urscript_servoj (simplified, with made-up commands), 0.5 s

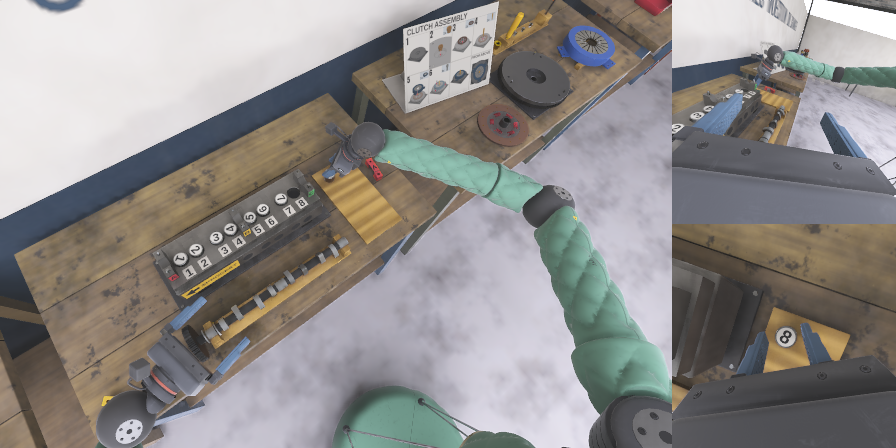R joints 61 47 -62 92 -113 70 7, 918 -276 74, 37 24 -90, 54 -84 0, 47. L joints 23 57 -20 124 124 -41 129, 653 197 275, 24 -97 -7, -97 -25 3, 110. Torso joints 576. Base. Camera 481 118 983, 28 -30 -91, -59 -80 8
right: servoj([1.0670, 0.8125, -1.0817, 1.5999, -1.9661, 1.2223, 0.1215])
right: rq_move(147)
left: servoj([0.3956, 0.9928, -0.3572, 2.1619, 2.1622, -0.7217, 2.2565])
left: rq_move(0)
set_torso([0.576])
set_base([0.000, 0.000, 0.0000])

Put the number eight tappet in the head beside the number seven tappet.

right: servoj([1.0593, 0.8113, -1.0840, 1.5974, -1.9734, 1.2134, 0.1219])
set_base([0.000, 0.000, -0.0001])
